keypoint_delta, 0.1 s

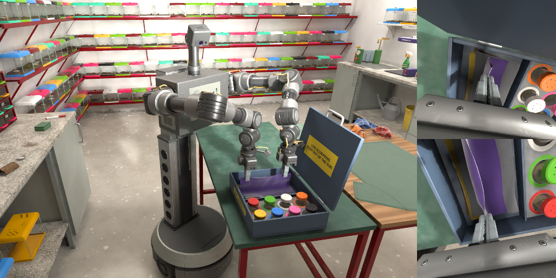R 175 702 1096, 0 100 0, 17 0 -99, 2. L 357 702 1129, 0 100 0, 17 0 -98, 2. Base. Camera 799, 0 42 91, 100 0 0

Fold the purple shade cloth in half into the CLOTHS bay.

R499509508500501495499501504 L498509508500501504501501495 B500500500
